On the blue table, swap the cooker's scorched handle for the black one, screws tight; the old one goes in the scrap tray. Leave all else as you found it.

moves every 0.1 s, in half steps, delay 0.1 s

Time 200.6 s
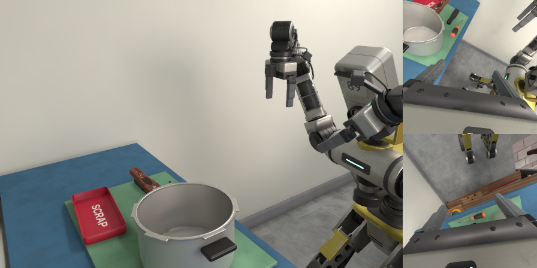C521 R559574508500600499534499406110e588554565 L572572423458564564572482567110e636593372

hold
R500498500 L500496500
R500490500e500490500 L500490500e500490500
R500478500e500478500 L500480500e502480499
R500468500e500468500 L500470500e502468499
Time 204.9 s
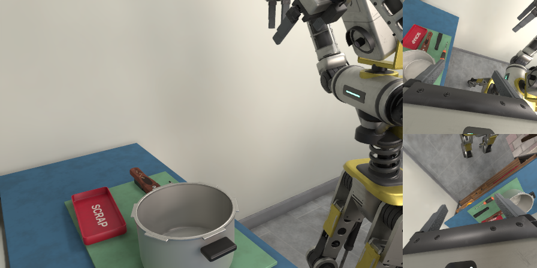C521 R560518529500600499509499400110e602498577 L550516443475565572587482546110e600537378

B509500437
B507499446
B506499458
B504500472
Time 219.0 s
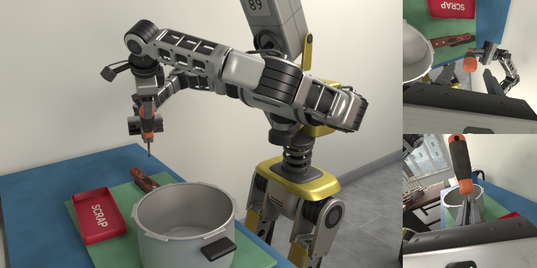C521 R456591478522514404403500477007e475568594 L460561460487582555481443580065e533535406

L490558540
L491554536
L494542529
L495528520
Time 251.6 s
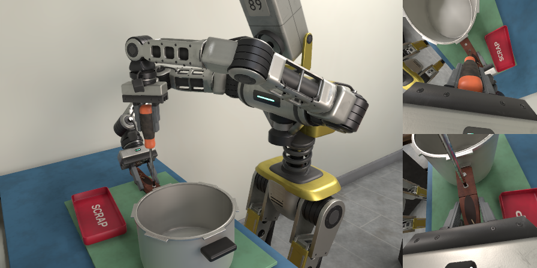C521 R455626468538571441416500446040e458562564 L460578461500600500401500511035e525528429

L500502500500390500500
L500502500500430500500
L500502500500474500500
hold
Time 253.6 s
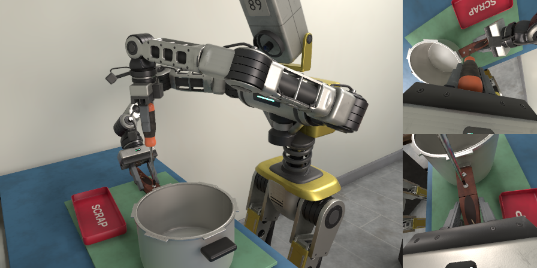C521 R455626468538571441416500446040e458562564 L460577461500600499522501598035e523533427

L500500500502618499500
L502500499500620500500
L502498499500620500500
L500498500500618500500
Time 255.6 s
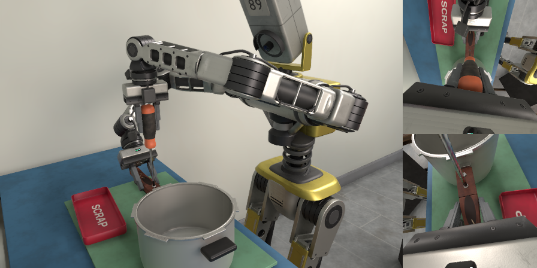C521 R455626468538571441416500446040e458562564 L460578461499600500588500548035e522537425

L501502502499382498500
L502502501498382501500e506482507
L502502501498382501500
L500502500499380498500
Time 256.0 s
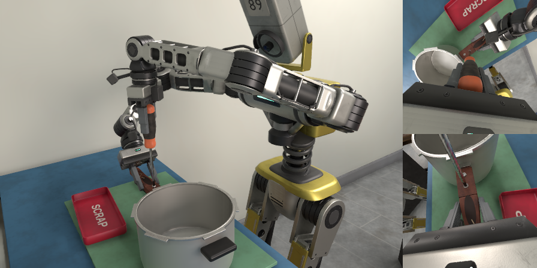C521 R455626468538571441416500446040e458562564 L460578461499600500519500598035e523534426

L500502500499380498500
L501502502500382500500
L502502499500382500500
L500502500500382500500
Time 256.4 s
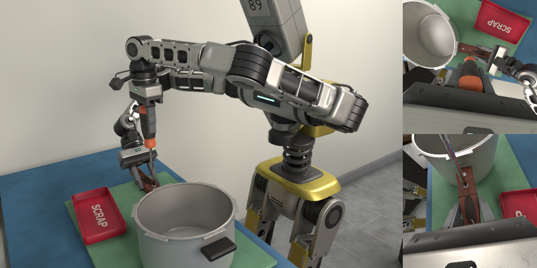C521 R455626468538571441416500446040e458562564 L460578461500600500436500577035e523531428

L500502500500382500500
L500502500500380500500
L500502500500380500500e506482513
L501502502500382500500
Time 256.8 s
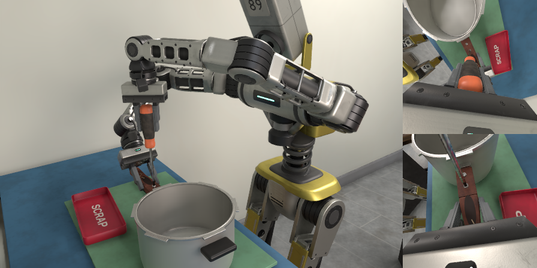C521 R455626468538571441416500446040e458562564 L460578461500600500400500500035e524529429

L501502502500390500500
L500502500500430500500
L500502500500474500500
hold
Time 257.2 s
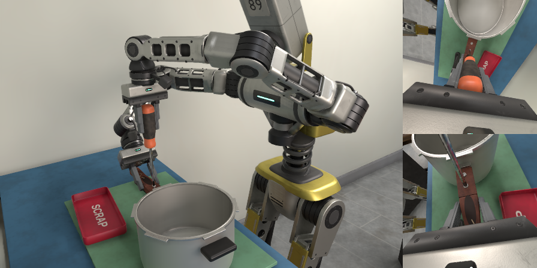C521 R455626468538571441416500446040e458562564 L460578461500600500420500440035e526526431

hold
L500496500
L500490500500510500500
L500488500500550500500
L501494502500594500500
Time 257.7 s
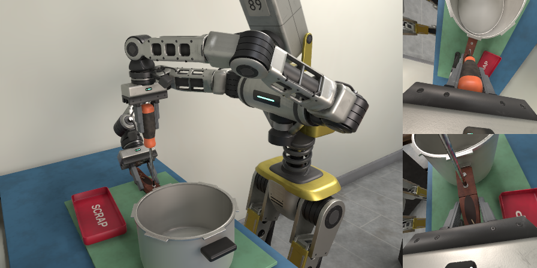C521 R455626468538571441416500446040e458562564 L460577461500600500419500442035e526526432

L501498502500614500500
L502498499500618500500
L502498499500618500500
L502500501500618500500
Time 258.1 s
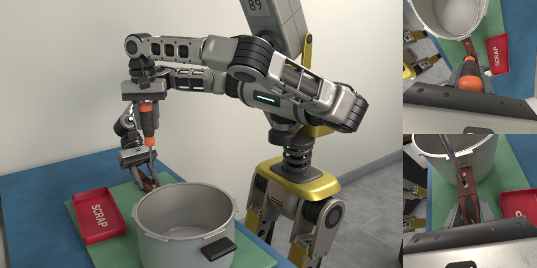C521 R455626468538571441416500446040e458562564 L460576461500600500401500515035e524528430

L501500502500618500500
L501498502500618500500
L502498499500618500500
L502500499500620500500
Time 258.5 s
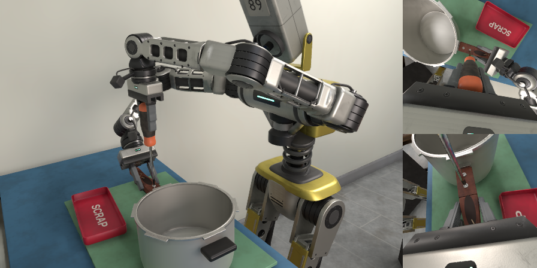C521 R455626468538571441416500446040e458562564 L460576462500600500448501585035e523531428

L502500499500620500500e498506494
L500498500500618500500
L500498500500618500500
L502500499500618500500
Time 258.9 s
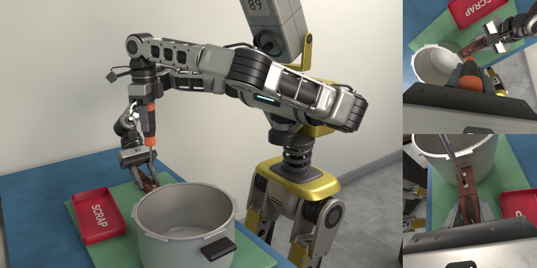C521 R455626468538571441416500446040e458561564 L460576461500600499533501594035e523533427

L502500499500618500500
L502498499500618500500
L500500500500620500500
L500500500500620500500
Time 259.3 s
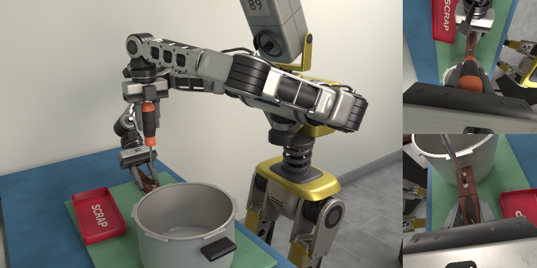C521 R455626468538571441416500446040e458561564 L460576461500600500594500535035e522536426

L500498500499618498500
L500498500499618498500
L500498500500618500500
L502500499500612500500
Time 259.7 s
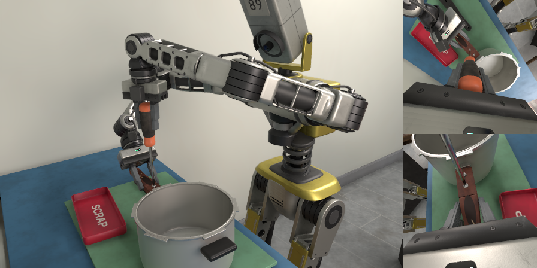C521 R455626468538571441416500446040e458561564 L460576461500600500587500450035e521538426

L502506499500570500500
L501512502500518500500
L501510502500456500500
L502504499500408500500
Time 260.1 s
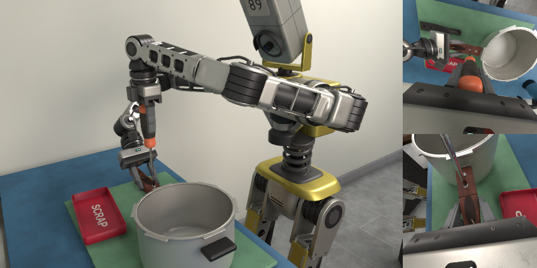C521 R455626468538571441416500446040e458561564 L460578461500600500551500414035e520540425

L502502499500384500500
L500502500500380500500e504486501
L501502502498380501500
L501502502498380501500
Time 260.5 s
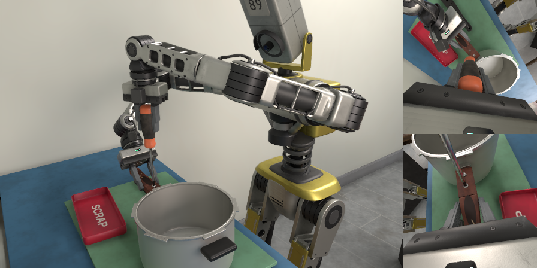C521 R455626468538571441416500446040e458561564 L460578461500600501596500473035e521538425

L502502499498380501500
L502502499500380500500
L500502500500382500500
L500502500499382498500
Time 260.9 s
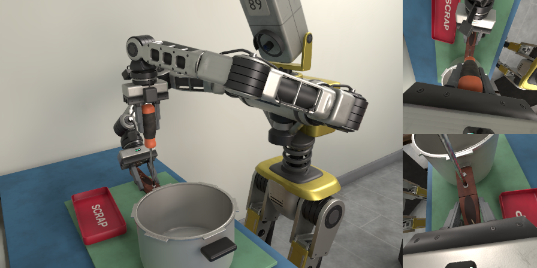C521 R455626468538571441416500446040e458561564 L460578461499600500582500558035e522536425

L500502500499382498500
L502502501500382500500
L502502501498382501500e507482509
L501502502499380498500
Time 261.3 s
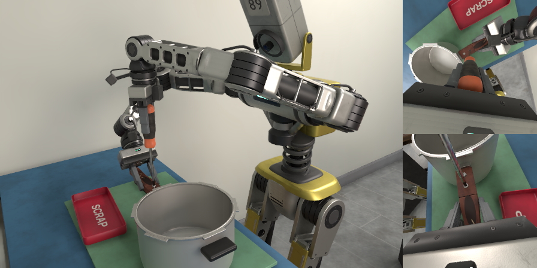C521 R455626468538571441416500446040e458561564 L460578461499600500508500600035e523534426

L500502500499380498500
L500502500500382500500
L502502499500382500500
L500502500500382500500
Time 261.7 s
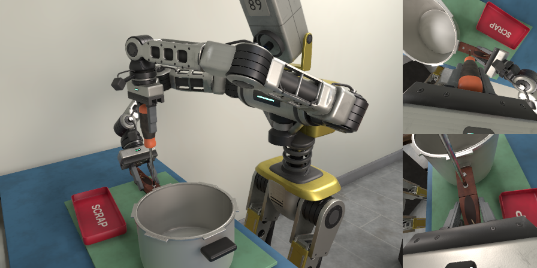C521 R455626468538571441416500446040e458562564 L460578461500600500428500570035e524531428

L500502500500382500500
L500502500500380500500
L500502500500380500500
L500502500500390500500e506482513
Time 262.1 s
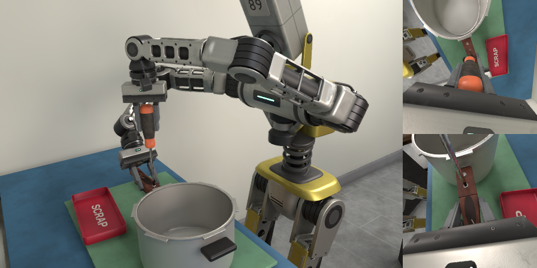C521 R455626468538571441416500446040e458562564 L460578461500600500401500489035e525528429

L500502500500430500500
hold
L500502500500496500500
hold
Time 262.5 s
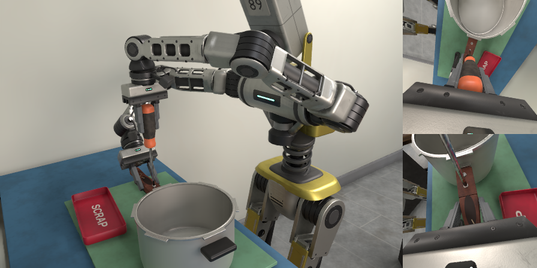C521 R455626468538571441416500446040e458561564 L460578461500600500420500440035e526526431

hold
L500496500
L500490500500510500500
L501488502500550500500
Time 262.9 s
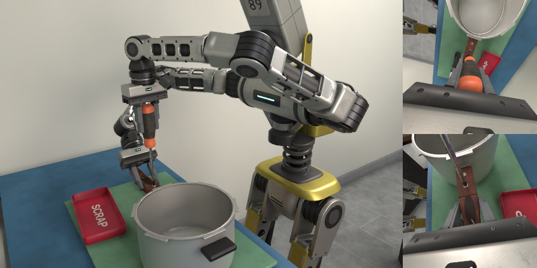C521 R455626468538571441416500446040e458561564 L460577461500600500420500440035e526526431

L501492502500594500500
L502498499500614500500
L502500499500618500500
L501500502500618500500
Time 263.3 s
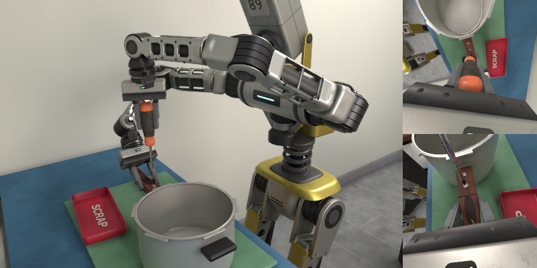C521 R455626468538571441416500446040e458561564 L460576461500600500400500504035e525527430

L501500502500618500500
L502498499500618500500
L502498499500620500500
L502498501500620500500
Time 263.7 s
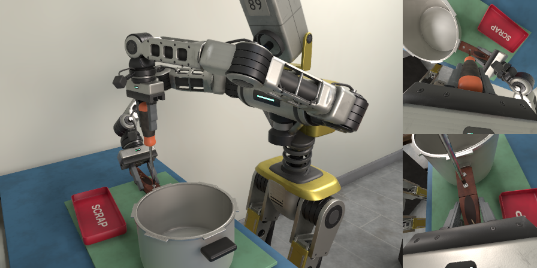C521 R455626468538571441416500446040e458561564 L460576461500600499439501579035e523531429

L502500501500618500500
L502500499500618500500
L500498500500618500500
L500498500502618499500
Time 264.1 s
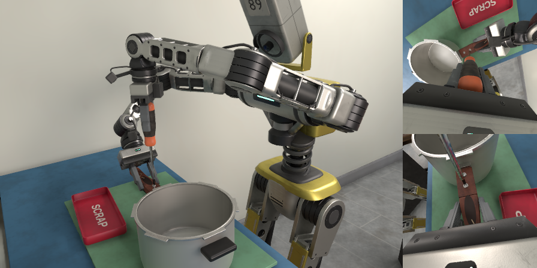C521 R455626468538571441416500446040e458561564 L460576461500600499522501597035e523533427

L502500499500618500500
L501500498500618500500
L500498500500620500500e498504501
L501498502500620500500
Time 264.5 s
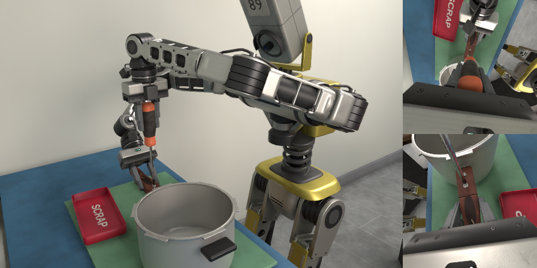C521 R455626468538571441416500446040e458561564 L460576461500600500589500545035e522536426

L501498502500618500500
L500500500500618500500
L500500500500618500500
L502500499500620500500
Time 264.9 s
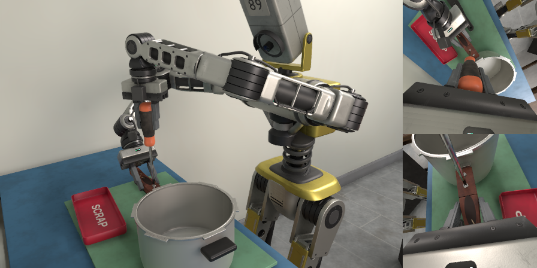C521 R455626468538571441416500446040e458561564 L460576461500600500592500460035e521538426

L502500499500612500500
L500506500500570500500
L500512500500518500500
L501508502500456500500
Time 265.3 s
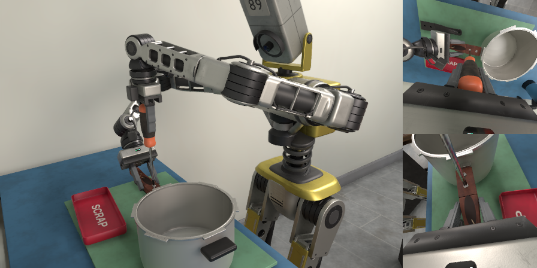C521 R455626468538571441416500446040e458561564 L460577461500600501550500413035e520540425

L500502500500406500500
L500502500500384500500
L502502499500382500500
L502502499498380501500
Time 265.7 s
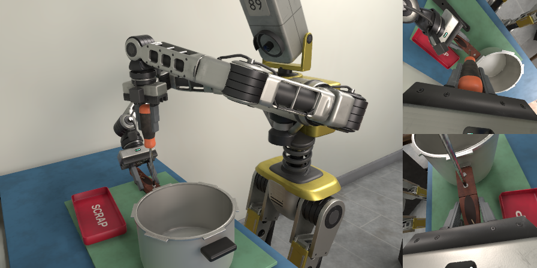C521 R455626468538571441416500446040e458562564 L460578461500600501593500463035e521539425

L501502502498380501500
L501502502500382500500e507484502
L500502500500382500500
L500502500500380500500
